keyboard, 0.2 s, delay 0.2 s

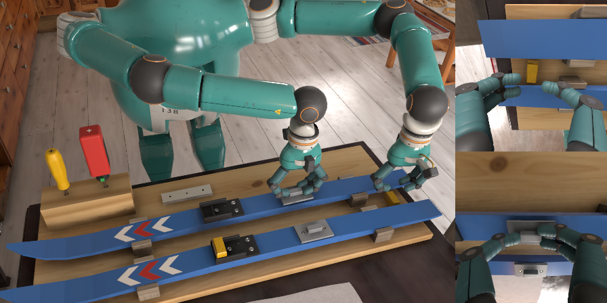R 148 669 636, 0 100 -2, 95 1 32, 25, tips 0 -24 130, 12 17 130, -12 20 131. L 380 677 655, 0 100 1, -98 0 -22, 29, tips 0 24 130, 12 -22 131, -12 -23 131. Base. Camera 740, 0 65 76, 100 1 0

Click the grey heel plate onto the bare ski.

R> f3 x15
